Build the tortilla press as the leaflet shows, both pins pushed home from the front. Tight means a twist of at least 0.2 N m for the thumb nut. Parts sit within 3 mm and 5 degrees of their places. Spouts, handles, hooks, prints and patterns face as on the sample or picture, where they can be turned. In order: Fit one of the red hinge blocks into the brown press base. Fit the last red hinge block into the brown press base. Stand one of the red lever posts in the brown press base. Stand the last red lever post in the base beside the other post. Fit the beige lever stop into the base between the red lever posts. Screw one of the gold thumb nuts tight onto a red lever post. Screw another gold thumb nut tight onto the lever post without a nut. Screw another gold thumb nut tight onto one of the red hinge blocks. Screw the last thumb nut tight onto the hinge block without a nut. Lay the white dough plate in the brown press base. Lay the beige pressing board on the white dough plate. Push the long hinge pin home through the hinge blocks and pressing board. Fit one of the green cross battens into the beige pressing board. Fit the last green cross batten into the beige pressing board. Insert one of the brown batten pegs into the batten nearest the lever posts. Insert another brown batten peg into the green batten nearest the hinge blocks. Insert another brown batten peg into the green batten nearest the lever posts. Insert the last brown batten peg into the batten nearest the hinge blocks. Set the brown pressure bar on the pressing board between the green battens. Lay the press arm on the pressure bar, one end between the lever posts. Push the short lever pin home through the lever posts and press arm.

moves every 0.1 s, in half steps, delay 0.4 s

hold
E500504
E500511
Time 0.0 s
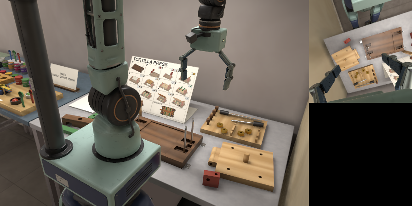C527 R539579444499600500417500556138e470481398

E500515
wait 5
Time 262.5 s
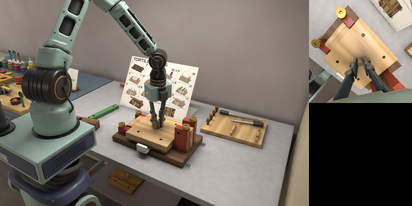C527 R501638477499600500588501547019e442503480

R498504501
R498500501
R500494500
hold
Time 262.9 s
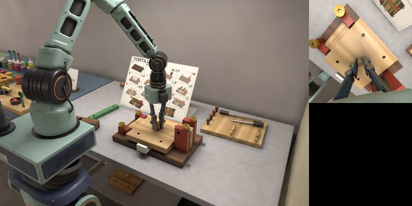C527 R501640477499600500588501547019e444505481

hold
hold
hold
hold
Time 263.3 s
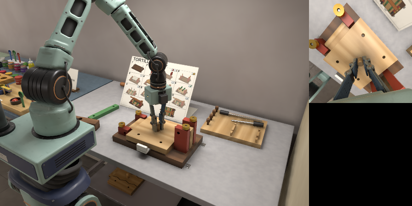C527 R501641477499600500588501547019e444505481

R497500499500500500524
hold
hold
R500500500
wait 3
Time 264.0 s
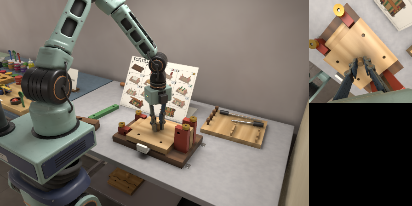C527 R501640477499600500588501547033e444505481

hold
R500484500
R501466502
R507448515
R516442533
R528464560
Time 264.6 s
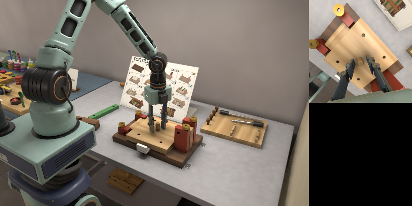C527 R501639477499600500588501547043e443504480

R537496578
R540516583
R537520578
R528516560
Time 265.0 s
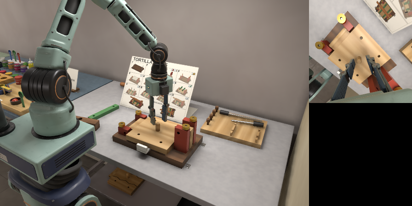C527 R504629482499600500588500547043e438502480

R518512540
R509506518
hold
hold
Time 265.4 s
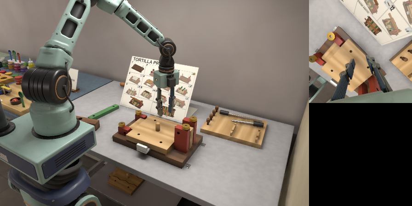C527 R512632499499600499588501547043e443512489

hold
B500498501
B499495503
B498491505
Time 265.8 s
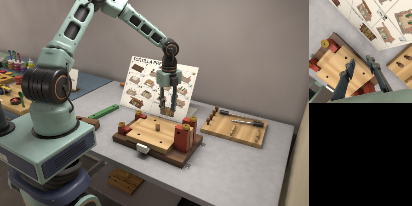C527 R514633503499600500588501547043e443513490

B498487507
B497484509
B496481511
B496478512
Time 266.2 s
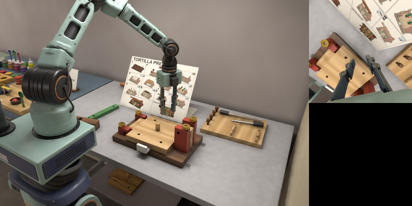C527 R514633502499600500588501548043e444513489

B496475514
B495472516
B495470517
B495467518
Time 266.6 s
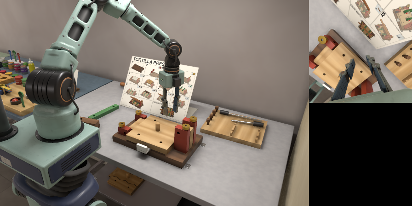C527 R517633500499600500587501550043e448513484

B494465519
B494464520
B494463521
B494462522
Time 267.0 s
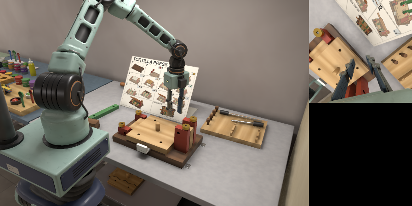C527 R523633497499600500584501554043e455513477

B493462521
B493462521
B494462522
B494463521
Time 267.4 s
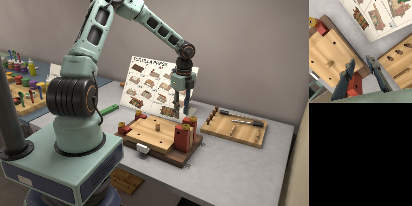C527 R531633493499600500580501560043e464513469

B494464520
B494464520
B494466519
B494468518
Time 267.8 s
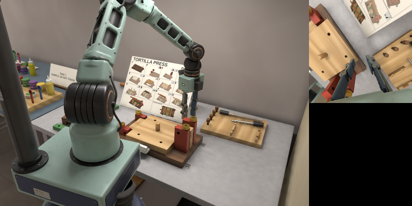C527 R538633489499600500576501565043e473513461

B495470517
B496472516
B496476514
B496478512
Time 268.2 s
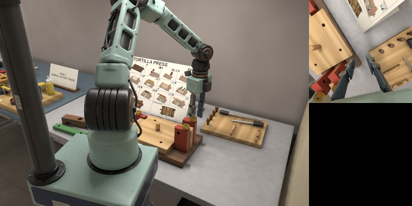C527 R546633486499600500572501569043e482513454

B496481510
B497484509
B498489507
B499492505
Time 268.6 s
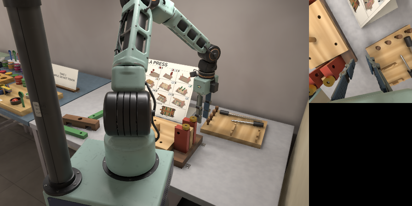C527 R552633485499600500569501572043e489513450

B499496502
hold
hold
hold
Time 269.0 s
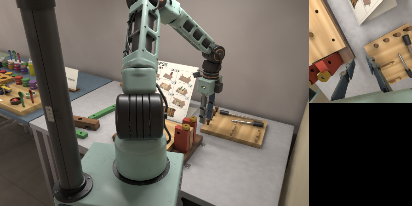C527 R555633484499600500567501574043e493513448

hold
R511500512500498500500
R524502528502494498500
R542504550503490495500
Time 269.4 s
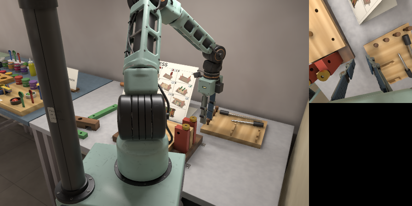C527 R555633484499600500567501574043e493513447

R553504566503486495500
R563504576503484493500
R569504581505484493500
R569504583507484492500
